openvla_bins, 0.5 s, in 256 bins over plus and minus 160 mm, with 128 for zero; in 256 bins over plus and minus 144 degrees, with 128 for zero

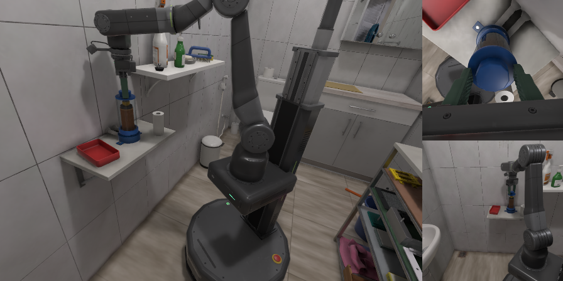R -326 -183 753, -10 87 48, -40 -48 78, 56. Base. Camera 443, 11 -87 -49

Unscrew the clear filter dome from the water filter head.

128 128 128 129 121 125 75 128 128 128
